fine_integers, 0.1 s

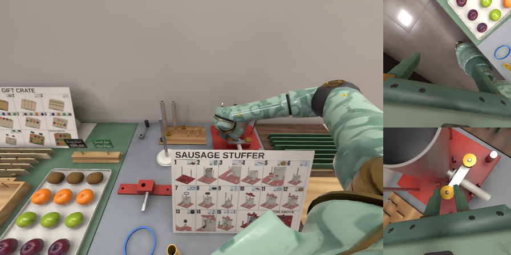R 453 -450 92, 14 -47 -87, -96 -28 0, 28. L 301 443 342, 1 0 -100, 0 -100 0, 110. Base. Camera 116 -41 625, 63 -36 -69, -49 -87 0
45329,-44964,9170,22156,-16654,5857,2778,30077,44273,34224,31379,-11,80,11000,0,0,0

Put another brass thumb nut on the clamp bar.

45360,-44962,8630,22158,-16662,5854,0,30061,44256,34245,31377,-10,84,11000,0,1,0
